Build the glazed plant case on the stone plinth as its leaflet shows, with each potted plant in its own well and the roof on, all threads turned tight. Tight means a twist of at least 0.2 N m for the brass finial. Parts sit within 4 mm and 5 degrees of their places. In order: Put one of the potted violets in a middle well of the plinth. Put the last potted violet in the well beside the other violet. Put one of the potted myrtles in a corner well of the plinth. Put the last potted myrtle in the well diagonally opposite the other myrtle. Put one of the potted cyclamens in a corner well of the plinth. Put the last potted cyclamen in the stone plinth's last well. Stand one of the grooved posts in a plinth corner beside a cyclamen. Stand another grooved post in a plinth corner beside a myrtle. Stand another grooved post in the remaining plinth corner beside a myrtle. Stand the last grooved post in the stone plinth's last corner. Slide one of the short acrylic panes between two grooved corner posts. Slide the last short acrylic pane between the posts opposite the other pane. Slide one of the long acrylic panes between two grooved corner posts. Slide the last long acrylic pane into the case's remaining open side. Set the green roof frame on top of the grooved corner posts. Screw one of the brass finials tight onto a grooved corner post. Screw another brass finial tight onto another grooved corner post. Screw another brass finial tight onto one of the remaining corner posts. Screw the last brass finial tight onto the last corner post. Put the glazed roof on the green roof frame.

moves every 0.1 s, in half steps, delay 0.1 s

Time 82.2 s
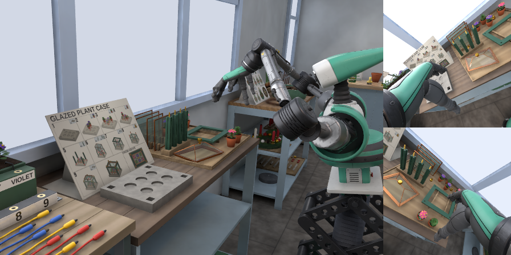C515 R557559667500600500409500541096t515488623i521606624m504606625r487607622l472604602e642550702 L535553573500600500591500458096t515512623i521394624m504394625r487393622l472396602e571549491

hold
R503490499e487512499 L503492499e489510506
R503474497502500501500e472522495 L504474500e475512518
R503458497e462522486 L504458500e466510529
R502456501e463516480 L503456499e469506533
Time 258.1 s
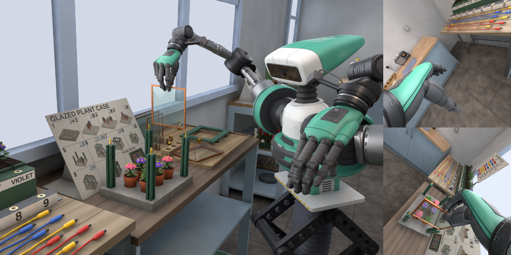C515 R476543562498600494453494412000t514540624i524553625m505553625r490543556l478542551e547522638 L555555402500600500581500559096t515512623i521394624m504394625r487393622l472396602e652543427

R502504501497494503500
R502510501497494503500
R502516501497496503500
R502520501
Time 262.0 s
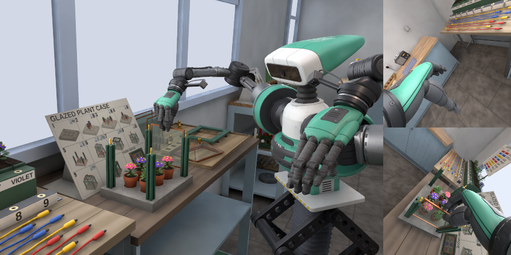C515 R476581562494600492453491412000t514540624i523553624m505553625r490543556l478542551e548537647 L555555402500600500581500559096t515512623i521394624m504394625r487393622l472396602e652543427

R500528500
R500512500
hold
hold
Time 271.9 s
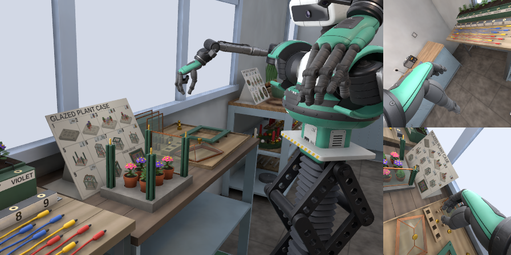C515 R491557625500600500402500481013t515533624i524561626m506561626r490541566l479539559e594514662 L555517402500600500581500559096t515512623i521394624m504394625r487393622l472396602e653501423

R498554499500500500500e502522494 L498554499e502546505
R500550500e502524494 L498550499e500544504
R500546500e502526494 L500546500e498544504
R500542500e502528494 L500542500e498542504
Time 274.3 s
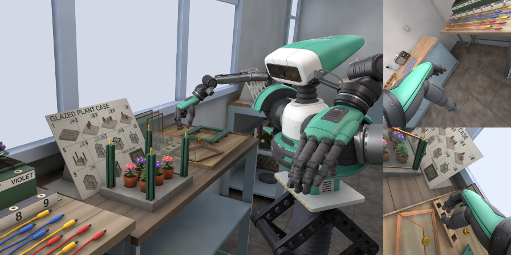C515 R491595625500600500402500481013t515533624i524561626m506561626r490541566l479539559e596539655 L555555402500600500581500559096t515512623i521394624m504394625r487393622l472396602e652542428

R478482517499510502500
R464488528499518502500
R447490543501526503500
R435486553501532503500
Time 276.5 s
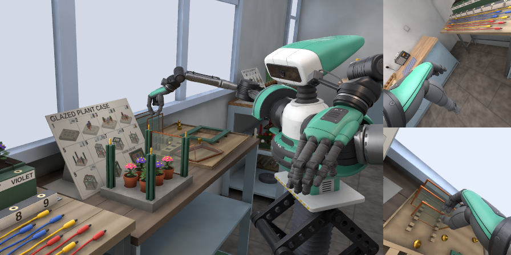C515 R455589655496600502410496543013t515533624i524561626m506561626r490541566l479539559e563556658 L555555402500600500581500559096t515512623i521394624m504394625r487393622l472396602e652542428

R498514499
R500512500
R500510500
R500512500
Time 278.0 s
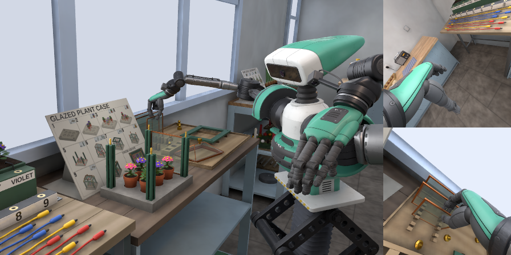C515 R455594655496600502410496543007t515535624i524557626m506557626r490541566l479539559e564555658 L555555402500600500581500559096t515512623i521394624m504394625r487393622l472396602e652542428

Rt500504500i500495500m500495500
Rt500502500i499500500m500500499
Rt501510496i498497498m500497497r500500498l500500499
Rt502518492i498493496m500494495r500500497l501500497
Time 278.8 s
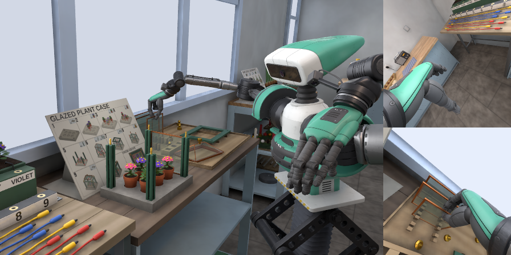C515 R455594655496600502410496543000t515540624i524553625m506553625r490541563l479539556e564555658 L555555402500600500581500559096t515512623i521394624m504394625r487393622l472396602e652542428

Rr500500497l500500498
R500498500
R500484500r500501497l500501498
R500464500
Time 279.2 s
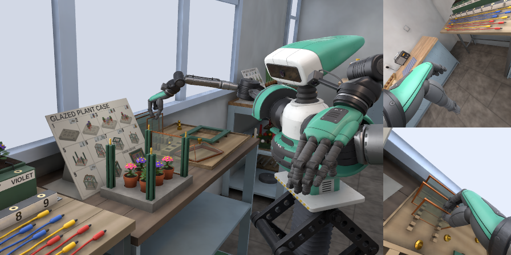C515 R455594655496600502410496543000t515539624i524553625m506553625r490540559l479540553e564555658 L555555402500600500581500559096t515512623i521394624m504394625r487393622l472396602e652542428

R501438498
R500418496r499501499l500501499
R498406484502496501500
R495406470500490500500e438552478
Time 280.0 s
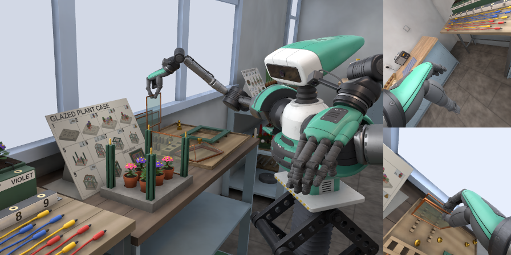C515 R453565646496600502406495533000t515539624i524553625m506553625r490543556l478542551e547567651 L555555402500600500581500559096t515512623i521394624m504394625r487393622l472396602e652542428

R484440402500470500500
R482450397500468500500
R482462393500468500500
R481470390500466500500
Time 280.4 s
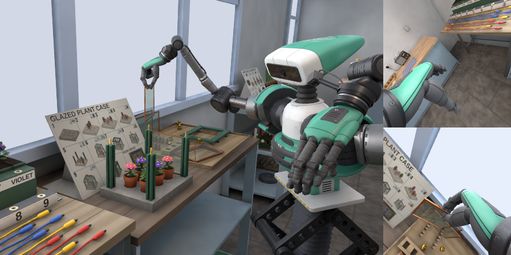C515 R450552627495600501401495513000t515539624i524553625m506553625r490543556l478542551e532566642 L555555402500600500581500559096t515512623i521394624m504394625r487393622l472396602e652542428

R481472390500466500500
R483472389500466500500
R486474388500466500500
R489476387500464500500
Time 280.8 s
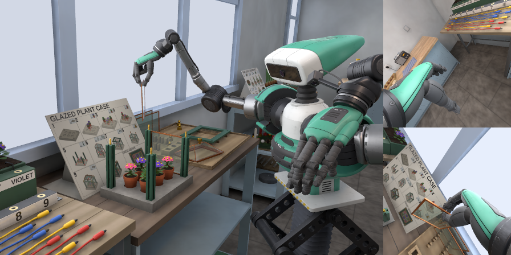C515 R446546605495600500401495490000t515539624i524553625m506553625r490543556l478542551e522563631 L555555402500600500581500559096t515512623i521394624m504394625r487393622l472396602e652542428

R492478388498464499500
R497478388497466501500
R502480386499466502500e477482447
R505480385499464502500e479478446
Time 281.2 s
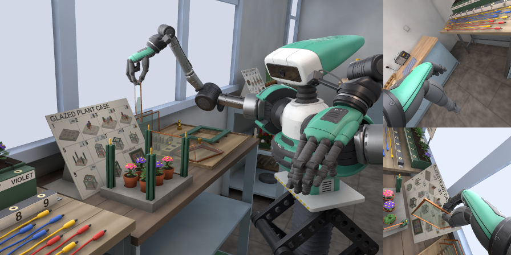C515 R445542582496600499406496466000t515539624i524553625m506553625r490543556l478542551e515559619 L555555402500600500581500559096t515512623i521394624m504394625r487393622l472396602e652542428

R508484386500464500500
R510484387500466500500
R513486386500466500500
R513486386498464499500
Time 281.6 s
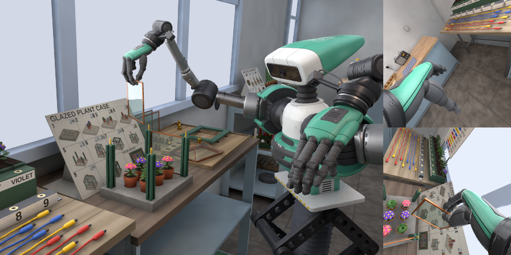C515 R446539559496600498417496444000t515539624i524553625m506553625r490543556l478542551e511555607 L555555402500600500581500559096t515512623i521394624m504394625r487393622l472396602e652541428

R515486387498464499500
R515484387499466502500
R515484387499466502500
R514486389500466500500e510456430
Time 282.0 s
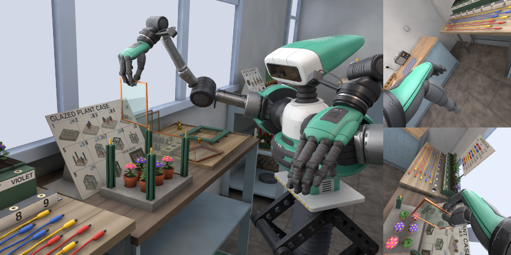C515 R449536536497600497433496426000t515539624i524553625m506553625r490543556l478542551e509550592 L555555402500600500581500559096t515512623i521394624m504394625r487393622l472396602e652541428

R510490402498470499500e514458441
R509498421497476501500e510470450
R506516448497484501500e503500473
R503538471499490502500
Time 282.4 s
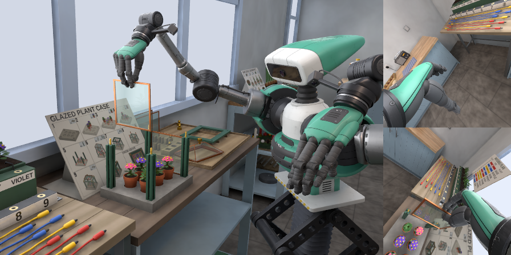C515 R451534516498600496450496413000t515539624i524553625m506553625r490543556l478542551e511542579 L555555402500600500581500559096t515512623i521394624m504394625r487393622l472396602e652541428

R500548489
R499546497
R499530502
hold
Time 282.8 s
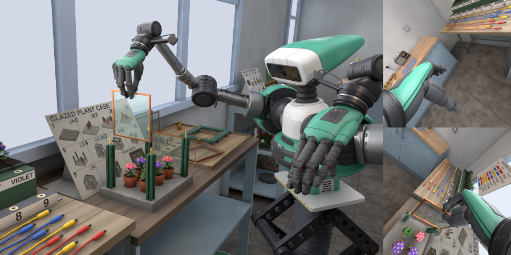C515 R451543512497600496454495411000t515539624i524553625m506553625r490543556l478542551e509548580 L555555402500600500581500559096t515512623i521394624m504394625r487393622l472396602e652541428

hold
hold
hold
hold
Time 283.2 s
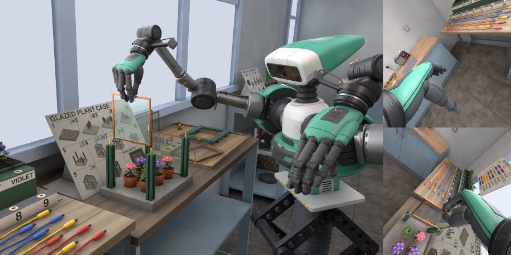C515 R451544512497600496454495411000t515539624i524553625m506553625r490543556l478542551e509550581 L556555402500600500581500559096t515512623i521394624m504394625r487393622l472396602e652541428

R500502500497500501500
R499506502494500504500
R500510504
R500510504
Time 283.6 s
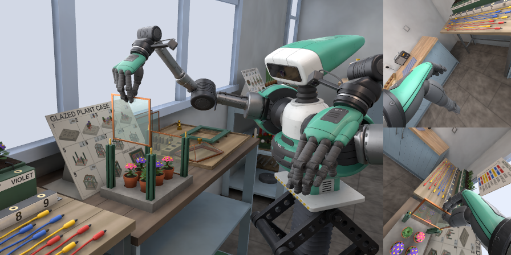C515 R451545512496600494454493411000t515539624i524553625m506553625r490543556l478542551e508551582 L555555402500600500581500559096t515512623i521394624m504394625r487393622l472396602e652541428

R501510503
R500510500
R501512498
R500512500
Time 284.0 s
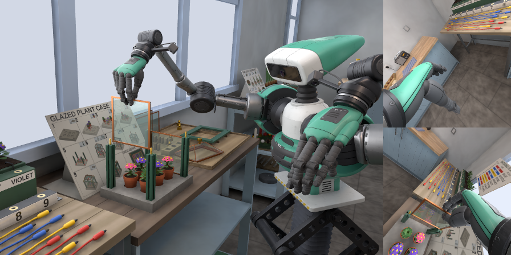C515 R451547512496600493454492411000t515539624i524553625m506553625r490543556l478542551e508554583 L555555402500600500581500559096t515512623i521394624m504394625r487393622l472396602e652541428

R500512500
R502510501
R502510501
R500512500t501518492
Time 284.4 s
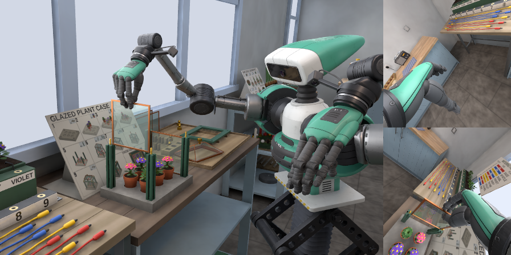C515 R451550512496600493454492411000t515539624i524553625m506553625r490543556l478542551e508556584 L555555402500600500581500559096t515512623i521394624m504394625r487393622l472396602e652541428

R500512500
hold
R500496500
R501496498500500500500
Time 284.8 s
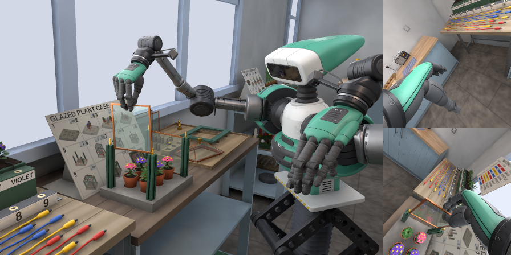C515 R451551512495600493454491411000t514540623i524552625m506553625r490543556l478542551e508558585 L555555402500600500581500559096t515512623i521394624m504394625r487393622l472396602e652541428

hold
hold
hold
hold
R502494501
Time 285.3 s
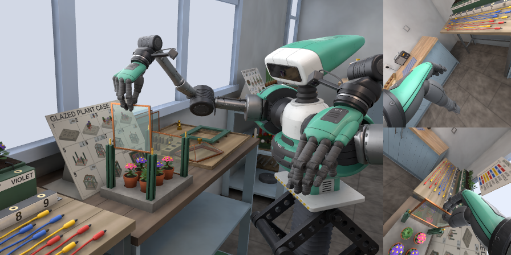C515 R451551512495600493454492411000t514539623i524552625m506553625r490543556l478542551e508557584 L555555402500600500581500559096t515512623i521394624m504394625r487393622l472396602e652541428

R502488501
R500484500t503518493i498491496
R500484500
hold
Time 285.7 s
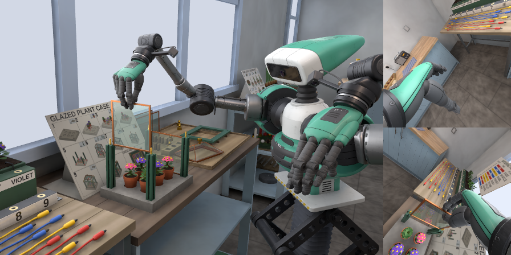C515 R451549512495600493454492411000t515539623i524552625m506553625r490543556l478542551e508556584 L555555402500600500581500559096t515512623i521394624m504394625r487393622l472396602e652541428

hold
hold
hold
hold
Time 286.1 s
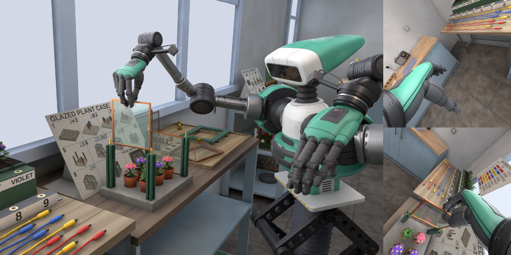C515 R451548512495600493454492411000t515539624i524552625m506553625r490543556l478542551e508555584 L555555402500600500581500559096t515512623i521394624m504394625r487393622l472396602e652541428

R500498500499502502500
R501500498501504503500
R501500498501506503500
R501500498501504503500
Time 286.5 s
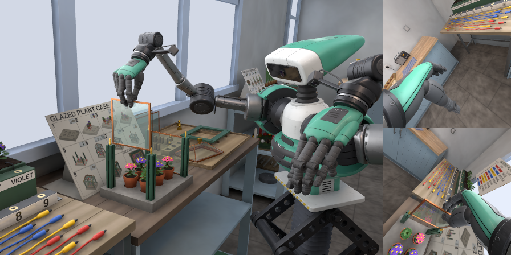C515 R451548512494600493453491412000t515539624i524552625m506553625r490543556l478542551e508555584 L555555402500600500581500559096t515512623i521394624m504394625r487393622l472396602e652541428

R500500500501502503500
hold
hold
hold
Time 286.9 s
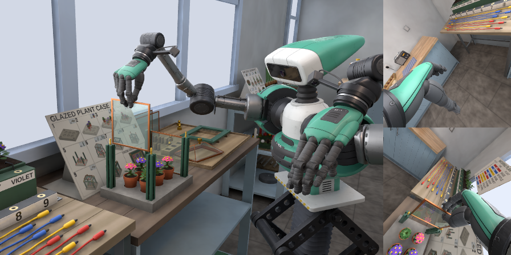C515 R451548512493600494452491413000t515539624i524552625m506553625r490543556l478542551e508556584 L555555402500600500581500559096t515512623i521394624m504394625r487393622l472396602e652541428

hold
R501500503
R501506503
R501510503
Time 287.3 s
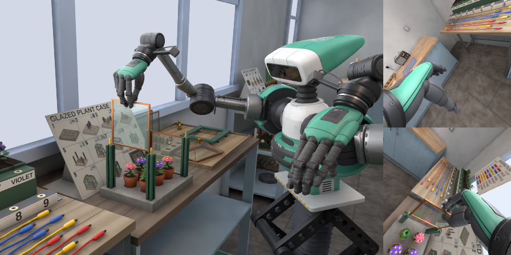C515 R451549512493600494452491413000t515539624i524552625m506553625r490543556l478542551e508556584 L555555402500600500581500559096t515512623i521394624m504394625r487393622l472396602e652541428

R499512502
R499510502
R502510501
R502510501
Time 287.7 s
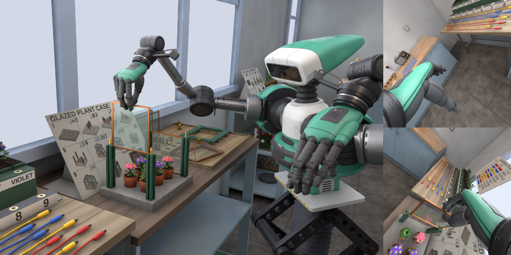C515 R451551512493600494452491413000t515539624i524552625m506553625r490543556l478542551e508558585 L555555402500600500581500559096t515512623i521394624m504394625r487393622l472396602e652541428

hold
hold
hold
R503518499
R503538499
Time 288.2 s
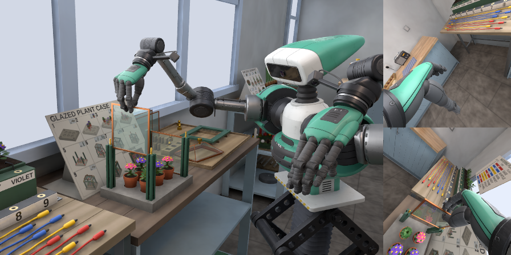C515 R451552512493600494452491413000t515539624i524552625m506553625r490543556l478542551e508559586 L555555402500600500581500559096t515512623i521394624m504394625r487393622l472396602e652541428

R500562500
R499570502
R502578501
R502578501
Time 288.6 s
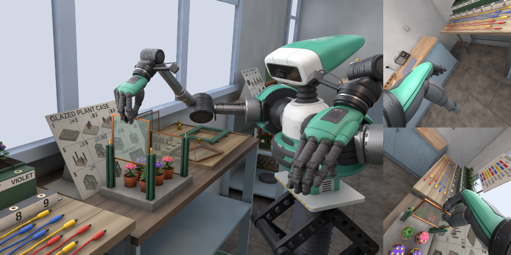C515 R451563512493600494452491413000t515539624i524552625m506553625r490543556l478542551e508567589 L555555402500600500581500559096t515512623i521394624m504394625r487393622l472396602e652541428

R502578501
R502576501
R502568501
R502560501
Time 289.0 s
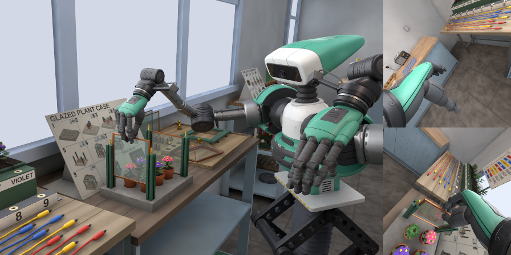C515 R452579512493600494452491413000t515539624i524552625m506553625r490543556l478542551e509577593 L555555402500600500581500559096t515512623i521394624m504394625r487393622l472396602e652541428

R501542498
R500528500
R500512500
hold
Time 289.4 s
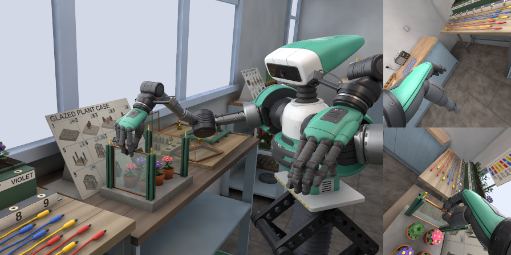C515 R452588512493599493452490413000t515539624i524552625m506553625r490543556l478542551e511583594 L555555402500600500581500559096t515512623i521394624m504394625r487393622l472396602e652541428

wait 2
R500506500t502509497i498496498m499495498
R500504500t499500500i500499500m500499500
Rt500499500i500501500m500501500
Rt500499500i500502500m500502500
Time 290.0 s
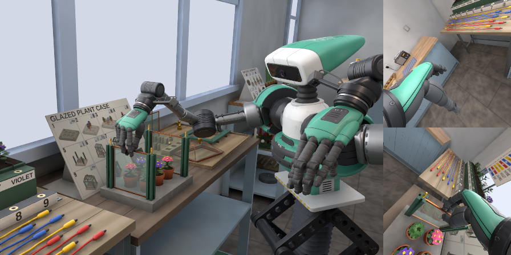C515 R452588512492599493452490413000t514538624i524553625m506553625r490543556l478542551e511583594 L556555402500600500581500559096t515512623i521394624m504394625r487393622l472396602e652541428

Rt500499500i500502500m500502500
Rt500498500i500503500m500503500
Rt500497500i501503500m500503500
Rt501498500i500504500m500504500r500498502l500499502
